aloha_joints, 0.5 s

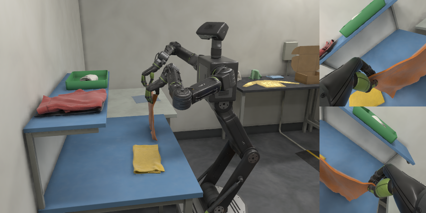R joints 126 63 -115 135 68 -66 77, 424 -199 1111, 6 8 -99, 100 4 6, 1, tips 15 38 125, 21 55 126, 4 54 125, -12 49 122, -27 51 109. L joints 77 31 -70 128 47 -101 82, 428 49 1082, 7 -7 -100, -100 6 -7, 1, tips 15 -36 124, 21 -52 126, 4 -53 125, -13 -47 122, -27 -49 109. Torso joints 478. Base. Camera 624 1635 1574, -14 -94 -31, -99 16 -1
[1.349, 0.535, -1.215, 2.240, 0.827, -1.770, 1.434, 0.01, 0.015, -0.036, 0.124, 0.021, -0.052, 0.126, 0.004, -0.053, 0.125, -0.013, -0.047, 0.122, -0.027, -0.049, 0.109, 2.193, 1.099, -2.014, 2.348, 1.180, -1.155, 1.337, 0.01, 0.015, 0.038, 0.125, 0.021, 0.055, 0.126, 0.004, 0.054, 0.125, -0.012, 0.049, 0.122, -0.027, 0.051, 0.109, 0.478, 0.000, 0.000, 0.000]

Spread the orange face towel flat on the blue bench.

[1.293, 0.552, -1.256, 2.143, 0.787, -1.665, 1.375, 0.00, 0.015, -0.039, 0.124, 0.021, -0.050, 0.125, 0.004, -0.053, 0.125, -0.013, -0.047, 0.122, -0.027, -0.049, 0.109, 2.116, 1.046, -2.088, 2.253, 1.119, -1.061, 1.337, 0.00, 0.015, 0.040, 0.124, 0.021, 0.054, 0.125, 0.004, 0.054, 0.125, -0.012, 0.049, 0.122, -0.027, 0.051, 0.109, 0.477, 0.000, 0.000, 0.000]
